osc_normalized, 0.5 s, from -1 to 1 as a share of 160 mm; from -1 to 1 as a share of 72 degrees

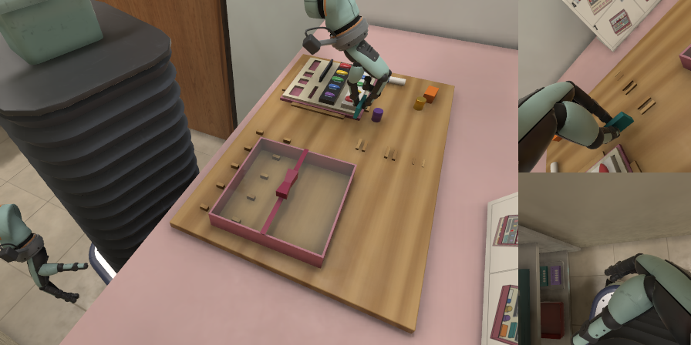R 135 -235 552, 67 57 -47, -5 -60 -80, 81, tips 13 -10 103, 18 89 104, 3 90 105. L 449 332 880, -2 -2 -100, -95 -31 2, 0, tips 13 -30 104, 14 -45 106, 5 -38 53. Base. Camera 661 -176 1255, -47 48 -74, 74 68 -2

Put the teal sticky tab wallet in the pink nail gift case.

[-0.002, 0.001, 0.001, 0.000, 0.000, 0.000, -1.00, 0.000, 0.000, 0.000, 0.000, 0.000, 0.000, 0.000, 0.000, 0.000, -0.628, 0.162, -0.013, -0.027, 0.022, 0.009, 0.99, 0.000, 0.000, 0.000, 0.000, 0.000, 0.000, 0.000, 0.000, 0.000, 0.000, 0.000, 0.000]
